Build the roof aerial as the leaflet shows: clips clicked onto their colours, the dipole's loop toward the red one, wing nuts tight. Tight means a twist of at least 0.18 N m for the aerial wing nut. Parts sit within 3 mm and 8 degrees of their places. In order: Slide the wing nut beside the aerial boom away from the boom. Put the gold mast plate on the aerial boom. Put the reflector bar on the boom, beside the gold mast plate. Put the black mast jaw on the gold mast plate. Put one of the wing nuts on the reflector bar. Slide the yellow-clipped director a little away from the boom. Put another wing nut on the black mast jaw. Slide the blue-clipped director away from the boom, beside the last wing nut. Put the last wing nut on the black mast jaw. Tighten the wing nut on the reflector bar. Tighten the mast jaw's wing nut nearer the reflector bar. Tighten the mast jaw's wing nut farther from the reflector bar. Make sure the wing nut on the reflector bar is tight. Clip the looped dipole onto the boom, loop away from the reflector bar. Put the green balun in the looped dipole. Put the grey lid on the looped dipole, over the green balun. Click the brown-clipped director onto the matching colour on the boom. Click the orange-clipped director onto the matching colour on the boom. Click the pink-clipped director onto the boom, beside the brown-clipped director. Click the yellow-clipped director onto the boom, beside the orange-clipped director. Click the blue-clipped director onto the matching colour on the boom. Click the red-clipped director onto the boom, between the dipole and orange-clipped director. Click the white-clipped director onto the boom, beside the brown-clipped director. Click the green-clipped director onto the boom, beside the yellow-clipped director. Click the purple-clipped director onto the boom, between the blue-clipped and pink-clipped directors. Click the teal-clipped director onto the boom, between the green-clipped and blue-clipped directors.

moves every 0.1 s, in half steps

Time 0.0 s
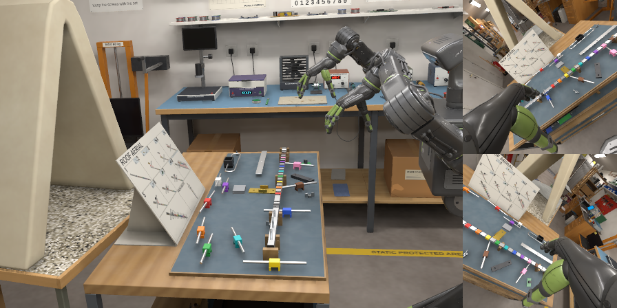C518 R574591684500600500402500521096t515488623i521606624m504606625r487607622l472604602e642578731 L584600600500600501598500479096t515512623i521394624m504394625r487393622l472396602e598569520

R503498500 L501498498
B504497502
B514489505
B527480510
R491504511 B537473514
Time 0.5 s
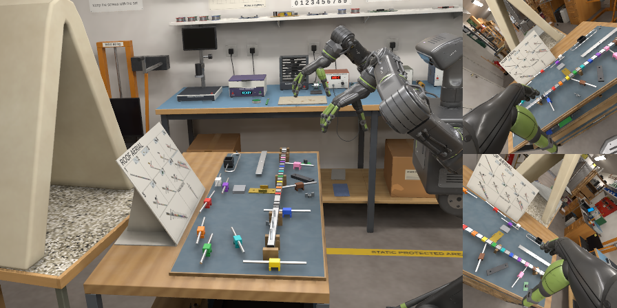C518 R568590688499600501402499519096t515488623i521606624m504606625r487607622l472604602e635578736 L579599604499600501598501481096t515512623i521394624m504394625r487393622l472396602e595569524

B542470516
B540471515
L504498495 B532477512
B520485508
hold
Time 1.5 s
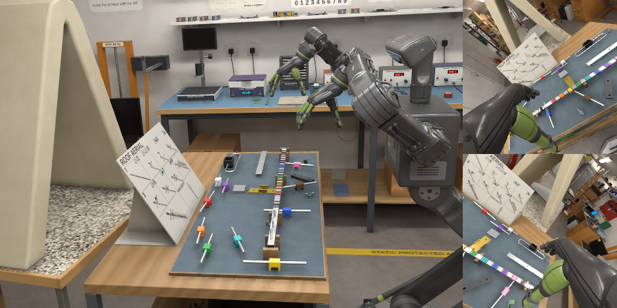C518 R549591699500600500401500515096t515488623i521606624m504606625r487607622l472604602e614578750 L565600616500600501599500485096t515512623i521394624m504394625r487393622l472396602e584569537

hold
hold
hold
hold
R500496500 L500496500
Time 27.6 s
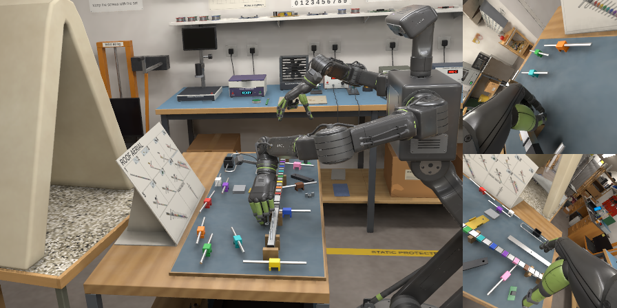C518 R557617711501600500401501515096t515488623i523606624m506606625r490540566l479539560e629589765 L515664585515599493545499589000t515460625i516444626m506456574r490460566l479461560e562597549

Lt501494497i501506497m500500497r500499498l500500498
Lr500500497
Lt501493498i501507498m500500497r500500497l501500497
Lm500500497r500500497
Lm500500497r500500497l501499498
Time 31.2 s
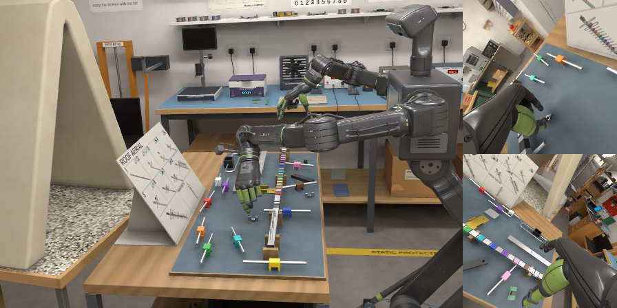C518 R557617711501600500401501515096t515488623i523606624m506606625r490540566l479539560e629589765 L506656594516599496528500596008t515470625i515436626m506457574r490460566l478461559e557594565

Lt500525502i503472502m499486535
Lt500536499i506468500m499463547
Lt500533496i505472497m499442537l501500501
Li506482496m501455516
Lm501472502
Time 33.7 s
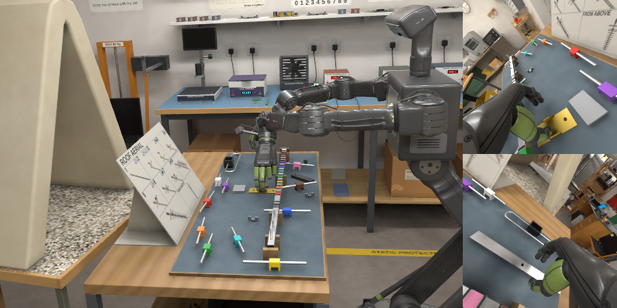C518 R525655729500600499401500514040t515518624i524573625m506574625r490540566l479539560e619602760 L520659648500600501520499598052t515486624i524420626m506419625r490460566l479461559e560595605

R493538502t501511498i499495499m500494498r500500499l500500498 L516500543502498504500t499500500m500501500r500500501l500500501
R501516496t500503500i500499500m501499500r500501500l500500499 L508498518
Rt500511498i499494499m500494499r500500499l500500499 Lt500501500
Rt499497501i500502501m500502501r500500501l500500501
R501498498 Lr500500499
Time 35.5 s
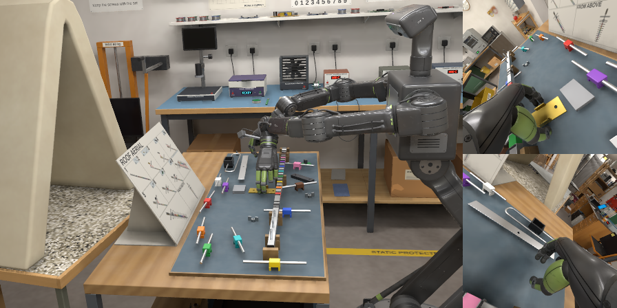C518 R525658729499600499401499514035t515522625i523572626m506572625r490540566l478539560e618604760 L521664652499600501519499598052t515486624i524420626m506419625r490460566l478461560e563601611

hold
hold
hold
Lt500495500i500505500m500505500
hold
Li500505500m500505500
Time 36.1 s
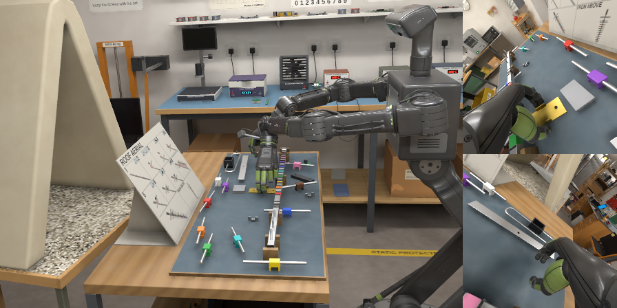C518 R525658729499600499401499514035t515522625i523572626m506572625r490540566l478539560e618604760 L521664652499600501519499598044t515483624i524424626m506424625r490460566l478461560e563601611

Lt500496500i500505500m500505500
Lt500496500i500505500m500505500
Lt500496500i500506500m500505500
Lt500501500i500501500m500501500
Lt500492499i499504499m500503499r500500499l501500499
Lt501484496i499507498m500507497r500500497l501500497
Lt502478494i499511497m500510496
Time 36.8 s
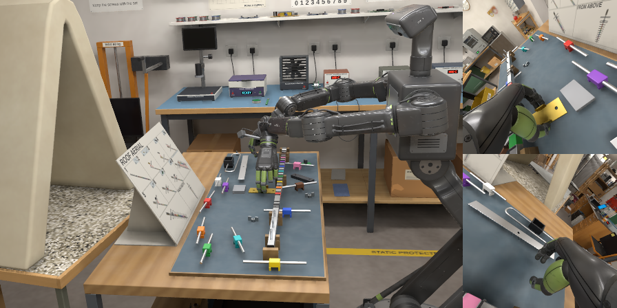C518 R525658729499600499401499514035t515522625i523572626m506572625r490540566l478539560e618604760 L521664652499600501519499598036t515479624i524428625m506428625r490460565l479461559e563601611

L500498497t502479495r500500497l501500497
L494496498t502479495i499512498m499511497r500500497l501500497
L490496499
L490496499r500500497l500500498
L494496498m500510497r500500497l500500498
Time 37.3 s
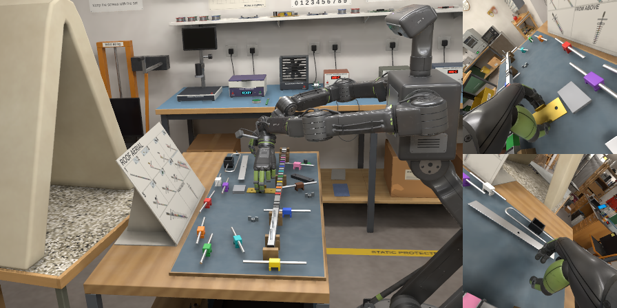C518 R525658729499600499401499514035t515522625i523572626m506572625r490540566l478539560e619604760 L519664652500600501519499598035t515479624i524429626m506429625r490460561l479461555e564601613

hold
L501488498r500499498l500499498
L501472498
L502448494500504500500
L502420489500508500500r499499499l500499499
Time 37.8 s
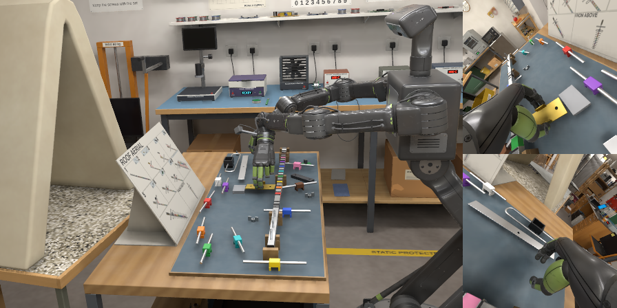C518 R525658729499600499401499514035t515522625i523572626m506572625r490540566l478539560e619604760 L518658652499600501521499598035t515479624i524429626m507429625r490459558l479460552e563598612

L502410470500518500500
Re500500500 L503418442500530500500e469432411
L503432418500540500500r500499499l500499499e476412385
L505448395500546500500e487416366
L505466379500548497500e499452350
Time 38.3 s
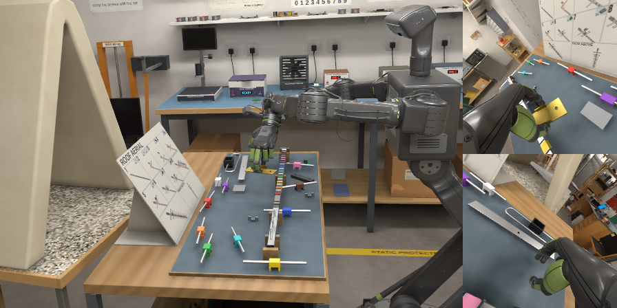C518 R525658729499600499401499514035t515522625i523572626m506572625r490540566l478539560e618604760 L518639636498600501549500587035t515479624i524429626m507429625r490458556l478458551e556579585

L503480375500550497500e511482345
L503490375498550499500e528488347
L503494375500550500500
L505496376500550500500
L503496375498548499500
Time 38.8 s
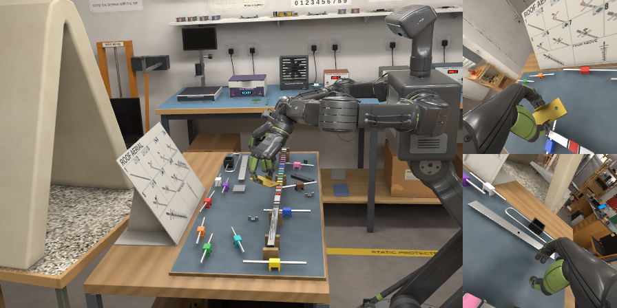C518 R525658729499600499401499514035t515522625i523572626m506572625r490540566l478539560e619604760 L518636602499600501584500555035t515479624i524429626m507429625r490458556l478458551e566576543

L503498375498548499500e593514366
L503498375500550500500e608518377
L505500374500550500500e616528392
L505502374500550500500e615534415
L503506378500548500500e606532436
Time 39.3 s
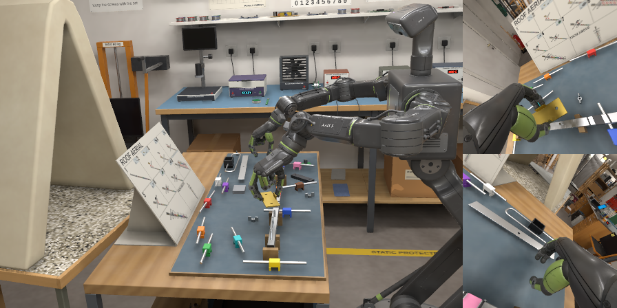C518 R525658728499600500401499514035t515522625i523572626m506572625r490540566l478539560e619604760 L519637567500600501599500511035t515479624i524429626m507429625r490458556l478458551e596582512

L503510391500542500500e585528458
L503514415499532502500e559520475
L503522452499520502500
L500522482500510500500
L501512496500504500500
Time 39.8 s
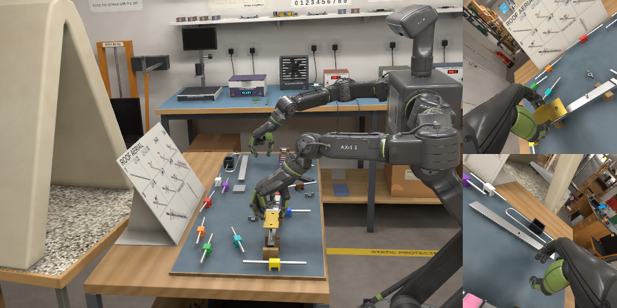C518 R525658728499600500401499514035t515522625i523572626m506572625r490540566l478539560e618604760 L519642548499600501599501486035t515479624i524429626m507429625r490458556l478458551e610587505

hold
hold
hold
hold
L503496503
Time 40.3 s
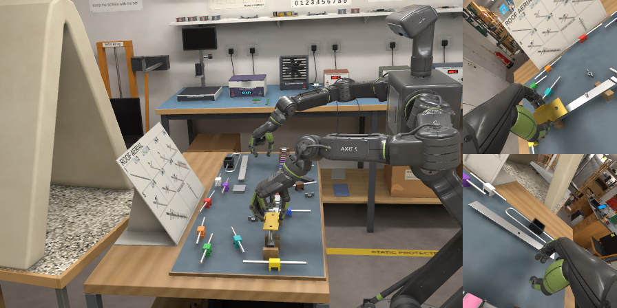C518 R525658728499600500401499514035t515522625i523572626m506572625r490540566l478539560e618604760 L519642548499600501599501485035t515479624i524429626m507429625r490458556l478458551e610588505

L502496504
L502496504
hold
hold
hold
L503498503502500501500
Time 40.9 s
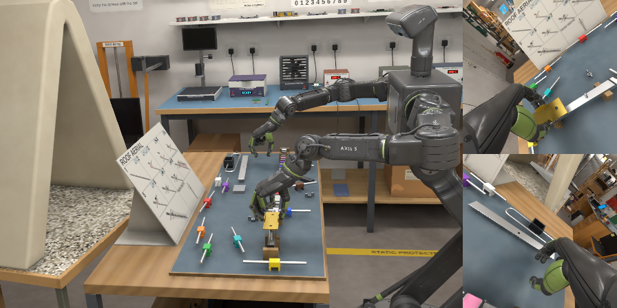C518 R525658728499600500401499514035t515522625i523572626m506572625r490540566l478539560e618604760 L519642548499600501599501485035t515479624i524429626m507429625r490458556l478458551e610587505

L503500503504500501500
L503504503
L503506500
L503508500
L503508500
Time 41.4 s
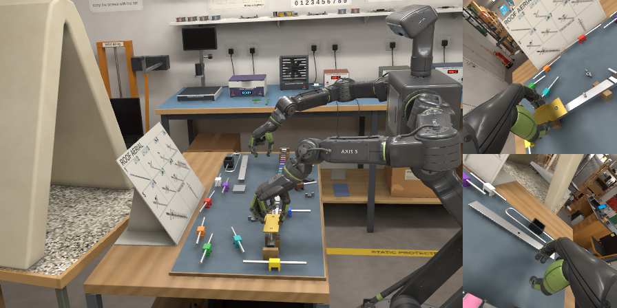C518 R525658728499600500401499514035t515522625i523572626m506572625r490540566l478539560e618604760 L519644549499600503599502485035t515479624i524429626m507429625r490458556l478458551e610588505

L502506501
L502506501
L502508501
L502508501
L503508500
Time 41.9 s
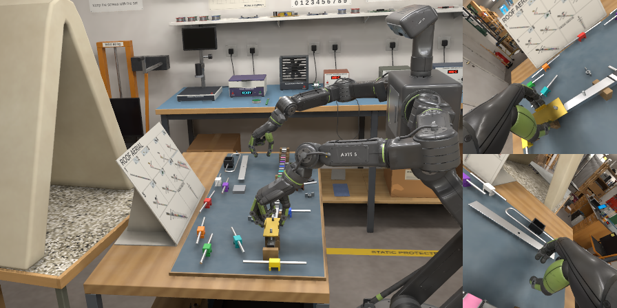C518 R525658728499600500401499514035t515522625i523572626m506572625r490540566l478539560e618604760 L519648549499600503599502485035t515479624i524429626m507429625r490458556l478458551e610588505

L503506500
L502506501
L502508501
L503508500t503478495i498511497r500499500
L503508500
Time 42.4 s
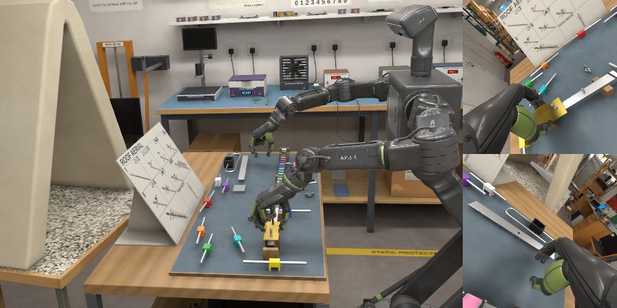C518 R525658728499600500401499514035t515522625i523572626m506572625r490540566l478539560e618604760 L519650549499600503599502485035t515479624i524429626m507429625r490457556l478458551e609589505

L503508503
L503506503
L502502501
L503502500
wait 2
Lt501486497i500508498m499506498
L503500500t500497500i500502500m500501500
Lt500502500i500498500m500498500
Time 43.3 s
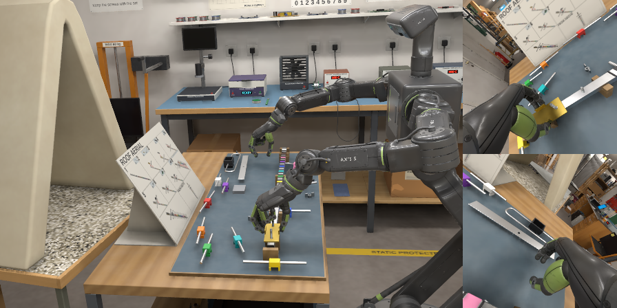C518 R525658729499600500401499514035t515522625i523572626m506572625r490540566l478539560e618604760 L519652549499600503599502485036t516479624i524428625m506428625r490457556l478458551e609589505

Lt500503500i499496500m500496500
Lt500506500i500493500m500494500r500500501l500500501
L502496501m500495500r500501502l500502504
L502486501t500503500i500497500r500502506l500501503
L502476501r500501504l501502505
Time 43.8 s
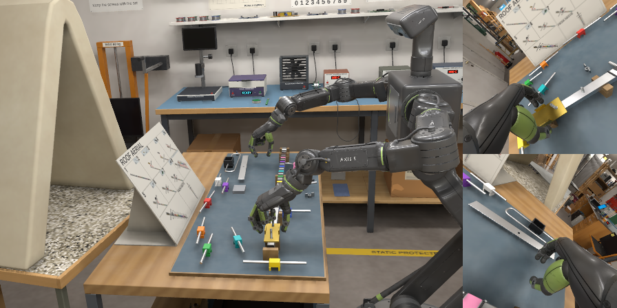C518 R525658728499600500401499514035t515522625i523572626m506572625r490540566l478539560e618604760 L519651549499600503599502485049t516485625i523421626m506422625r490458559l478460554e609589505

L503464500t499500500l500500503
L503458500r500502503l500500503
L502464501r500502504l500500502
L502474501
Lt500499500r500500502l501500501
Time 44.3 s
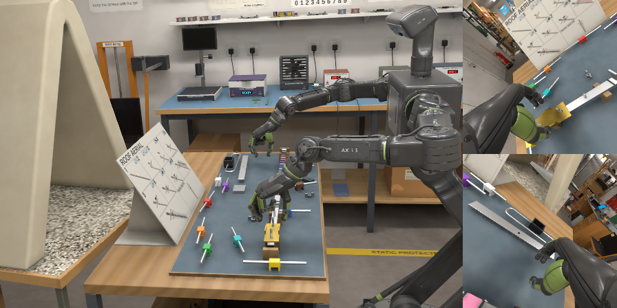C518 R525658729499600500401499514035t515522625i523572626m506572625r490540566l478539560e618604760 L519643549499600503599502485049t515485625i523421626m506422625r490461565l478460558e610588505

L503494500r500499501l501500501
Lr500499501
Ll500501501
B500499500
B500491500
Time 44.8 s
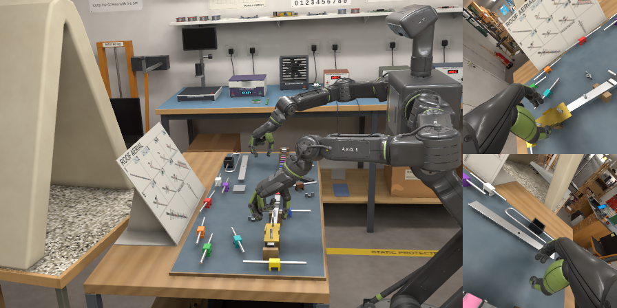C518 R525658729499600500401499514035t515522625i523572626m506572625r490540566l478539560e618604760 L519642549499600503599502485048t515485625i523421626m506422625r490460566l478461559e610588505

B500476500
B500462500
B500455500
B500455499
B500462499
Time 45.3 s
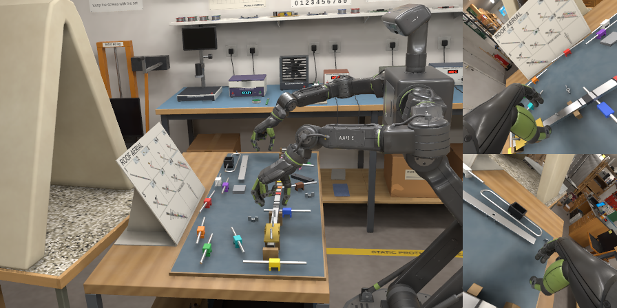C518 R528659752499600499401499515035t515522625i523572626m506572625r490540566l478539560e622604779 L522641572499600502599502485048t515485625i523421626m506422625r490460566l478461559e613588524

B500476500
hold
hold
hold
hold
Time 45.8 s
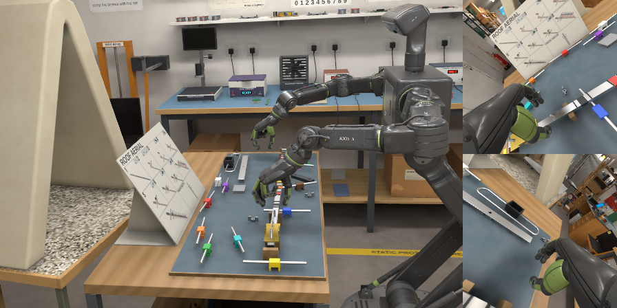C518 R528658752499600500401499514035t515522625i523572626m506572625r490540566l478539560e622604784 L523643572499600503599501485048t515485625i523421626m506422625r490460566l478461559e614588530

hold
hold
hold
hold
hold
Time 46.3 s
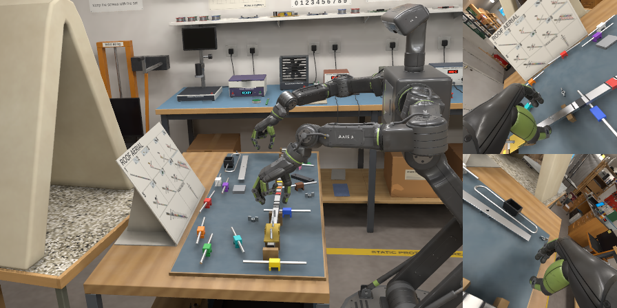C518 R528658754499600500401499515035t515522625i523572626m506572625r490540566l478539560e622604785 L523642574499600503599502485048t515485625i523421626m506422625r490460566l478461559e614588530

R486492501500496500500t500505500i500495500m500495500 L500500516t500495500i501505500m500505500
R468488506500488500500 L494502540
R437488511500476500500t500502500i500498500m500499500 L488508572t500495500i500505500m500505500
R409494513500468500500t501510498i500494499m500496499r500500498l501500499 L485512596498498499500t500496500m500502500
R400498513500466503500t500501500i500499500m500499500r500500499l501500500 L483512607t501490498i499505499m500504499r500500498l501500498
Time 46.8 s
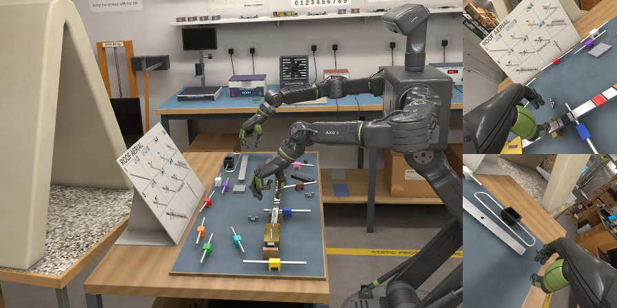C518 R512657756500600499400500495022t515529624i523566625m506567625r490540566l479539559e612605779 L520645591500600502599501486036t515478625i523427626m506427625r490460566l478461559e604587534

R407502512500466503500 L482512612t500499500i500501500m500501500r499500500l501500500e414490552
R434506508502474501500r500500501 L484512619499498502500t500502500r500500501e410490562
R462510507500484503500 L482514623r500500501l500500501e410494572
R486512504 L481514625m500499500e412496585
L480514626500498500500
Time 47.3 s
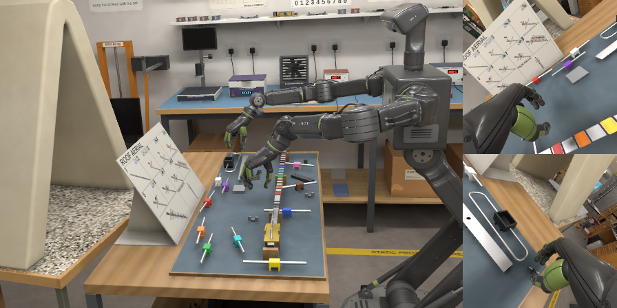C518 R499660757499600499402499478025t515527625i523566626m506567625r490540566l479539560e599606767 L514649624500600502599500487035t515479624i524428626m506428625r490460566l479461559e580584552

R503500500 L483514626500496500500
L480512626
L478516625499498502500e443510613
L480516623e452508621
L481514625500498503500e463516624
